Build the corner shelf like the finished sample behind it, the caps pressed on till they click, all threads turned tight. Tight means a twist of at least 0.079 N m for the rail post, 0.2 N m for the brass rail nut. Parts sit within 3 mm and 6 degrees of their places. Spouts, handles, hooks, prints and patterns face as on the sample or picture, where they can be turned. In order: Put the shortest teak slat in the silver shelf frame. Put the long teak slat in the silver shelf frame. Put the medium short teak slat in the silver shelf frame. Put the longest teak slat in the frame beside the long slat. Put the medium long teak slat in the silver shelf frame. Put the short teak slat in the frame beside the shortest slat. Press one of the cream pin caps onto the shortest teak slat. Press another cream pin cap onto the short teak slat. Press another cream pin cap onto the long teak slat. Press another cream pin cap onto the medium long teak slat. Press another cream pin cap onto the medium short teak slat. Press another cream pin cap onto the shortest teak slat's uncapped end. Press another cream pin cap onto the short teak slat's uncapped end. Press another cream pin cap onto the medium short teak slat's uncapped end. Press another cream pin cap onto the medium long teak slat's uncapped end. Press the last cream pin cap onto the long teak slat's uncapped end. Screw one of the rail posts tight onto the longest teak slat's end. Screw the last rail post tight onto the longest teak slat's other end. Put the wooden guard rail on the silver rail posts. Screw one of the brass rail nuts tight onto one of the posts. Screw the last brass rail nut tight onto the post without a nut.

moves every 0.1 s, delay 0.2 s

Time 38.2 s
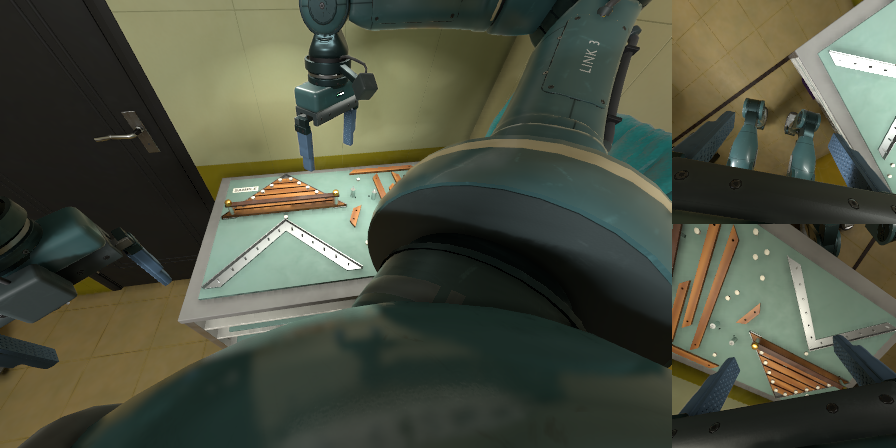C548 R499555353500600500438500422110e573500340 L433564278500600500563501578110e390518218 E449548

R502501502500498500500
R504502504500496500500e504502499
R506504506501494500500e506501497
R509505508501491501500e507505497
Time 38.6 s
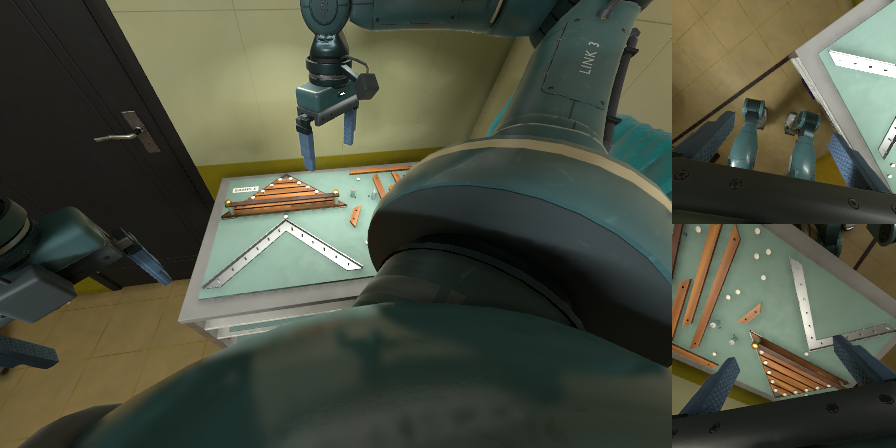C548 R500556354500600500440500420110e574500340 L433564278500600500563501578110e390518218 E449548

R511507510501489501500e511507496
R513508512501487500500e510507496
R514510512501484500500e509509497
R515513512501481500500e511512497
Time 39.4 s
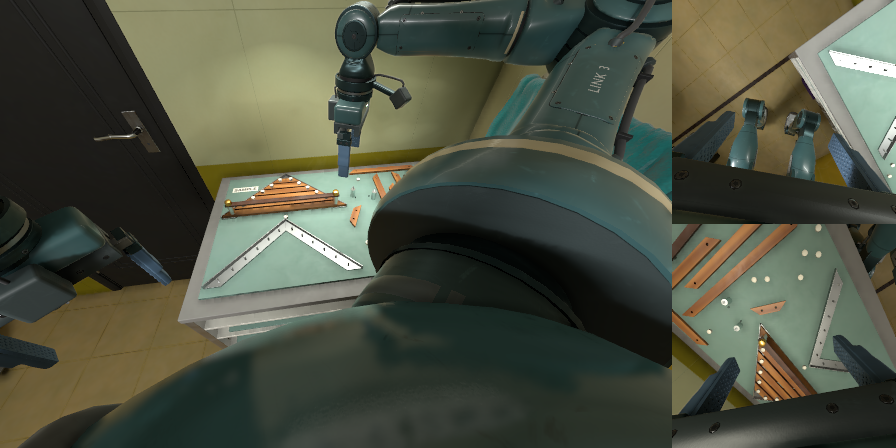C548 R512565364498600502484501401110e583509337 L433564278500600500563500578110e390518218 E449548

R511522507501471499500e508518499
R508523505501470499500e505518501
R506524504500470499500e505518501
R504523502500469499500e502516502
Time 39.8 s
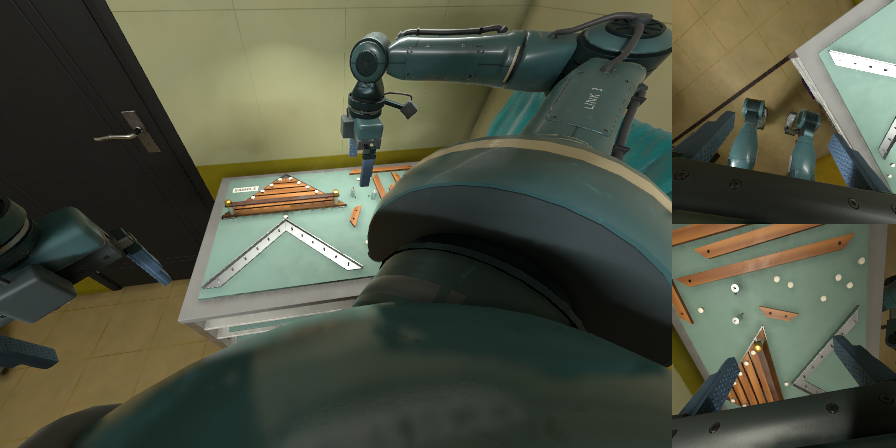C548 R517575367497600501527501404110e586517336 L433564278500600500563500578110e390518218 E449548

R502522501500469499500e501517503
R500521501500470499500e499516504
R499519501500472499500e498513504
R499517500500474499500e499510503
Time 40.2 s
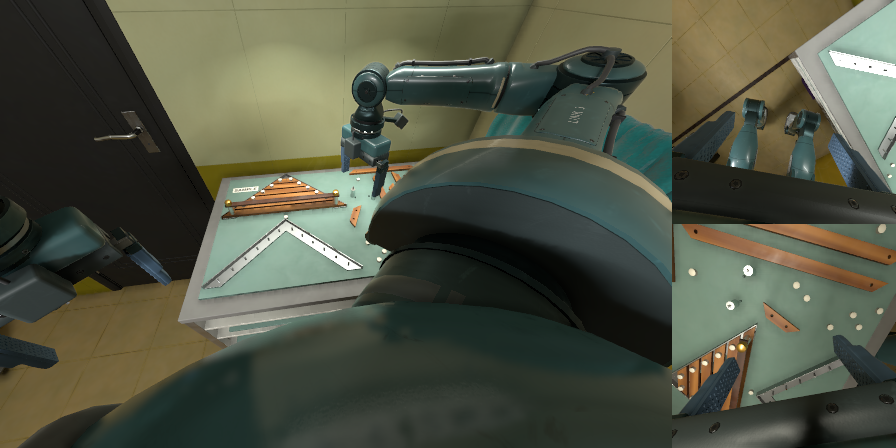C548 R517585368498600499568501427110e586524338 L433564278500600500563501578110e390518218 E449548

R498515500501476499500e497509504
R497513500501478499500e497507504
R497511500500481499500e498507504
R498508500500486499500e498504502
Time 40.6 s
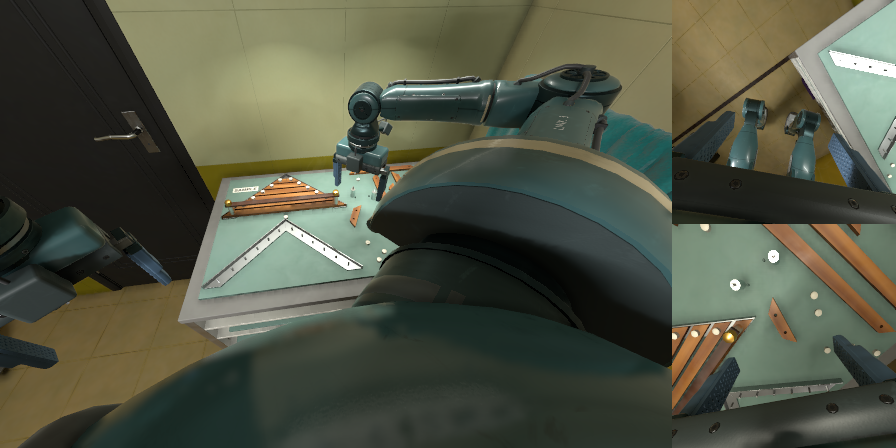C548 R517592368499600499590500457110e585528339 L433564278500600500563501578110e390518218 E449548

R499505500501490499500e499502502
R499503499501493500500e500503502
R499502500500496500500
hold
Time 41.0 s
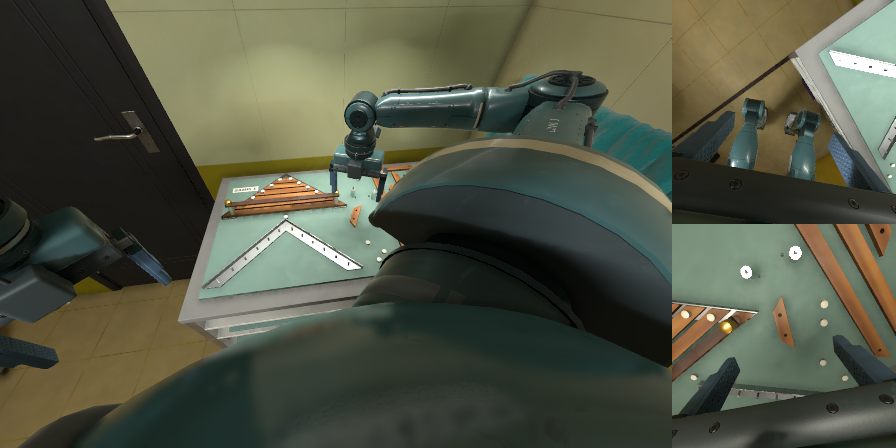C548 R516595368500600500596500473110e584530340 L433564278500600500563501578110e390518218 E449548

hold
hold
R501504500500501500460
R501508501500501500460
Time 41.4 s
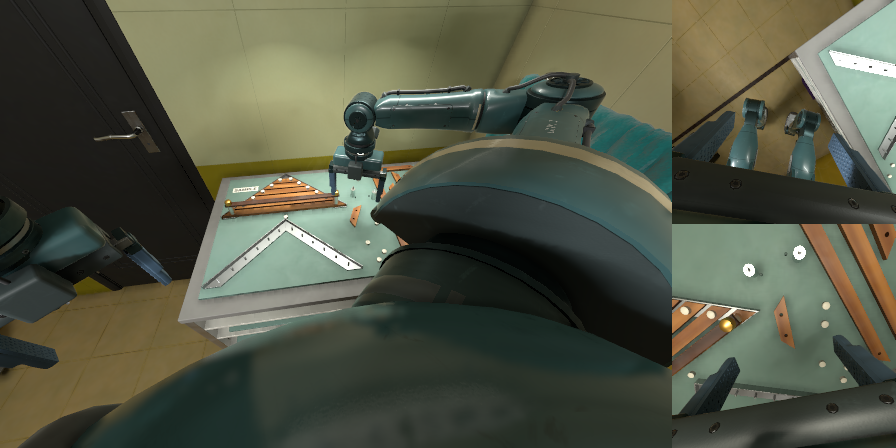C548 R516595368500600500597500475110e584530340 L433564278500600500563501578110e390518218 E449548

R501511502500500500460
R500513502500500500460
R501514502500500500460
R501513502500500500460
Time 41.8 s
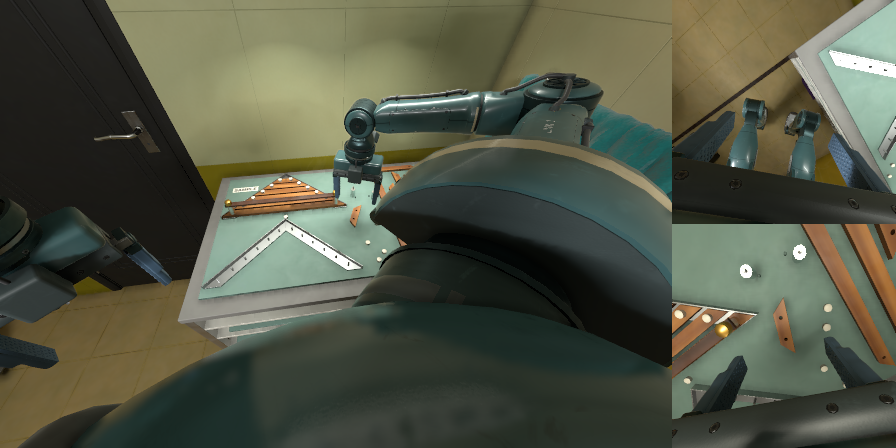C548 R516600369500600500597499474082e583531341 L433564278500600500563501578110e390518218 E449548

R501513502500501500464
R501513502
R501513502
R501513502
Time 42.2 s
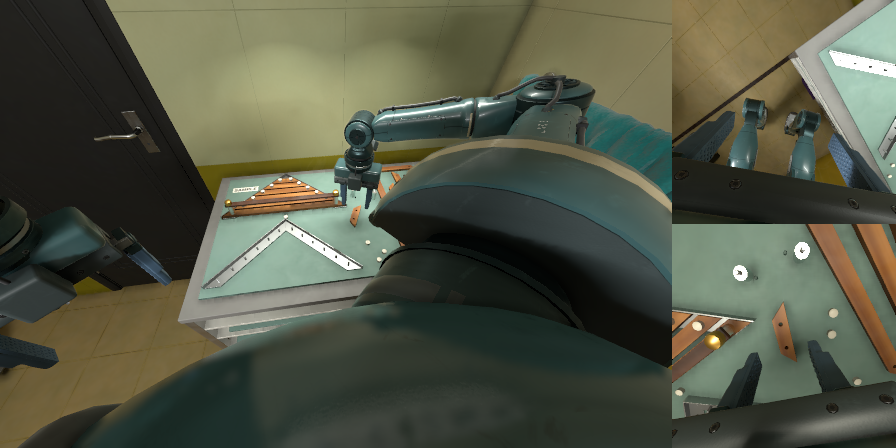C548 R517606370501600500596499473046e582531342 L433564278500600500563501578110e390518218 E449548

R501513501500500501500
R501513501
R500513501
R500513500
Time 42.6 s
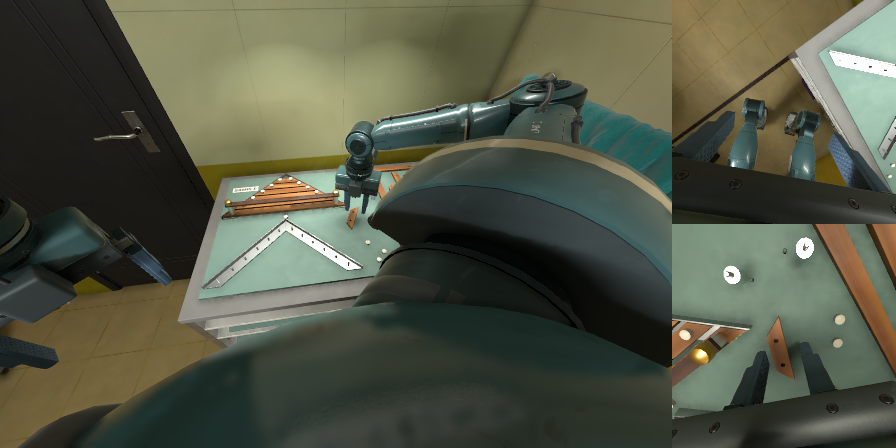C548 R517612370500600500596500473037e581532342 L433564278500600500563501578110e390518218 E449548

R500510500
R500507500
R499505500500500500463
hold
